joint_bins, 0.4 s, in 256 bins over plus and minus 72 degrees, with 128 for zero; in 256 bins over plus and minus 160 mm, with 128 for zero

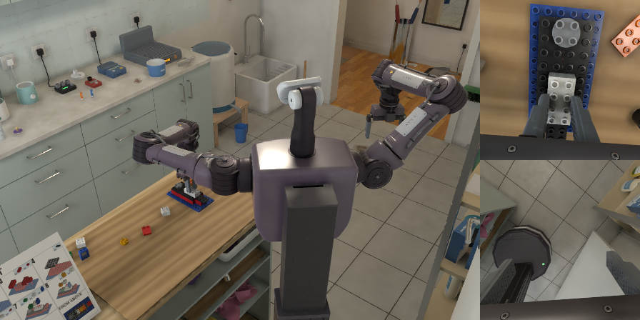R joints -9 137 13 107 -73 43 123, 419 -382 335, 0 0 -100, 0 -100 0, 110. L joints 94 61 -110 90 -74 2 -13, 484 367 72, 0 0 -100, 74 -67 0, 25. Torso joints 791. Base. Camera -1078 222 1270, 82 -3 -56, -5 -100 -2

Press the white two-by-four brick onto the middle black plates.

129 127 127 129 128 128 128 255 131 130 129 132 125 127 130 83 128 128 128 128
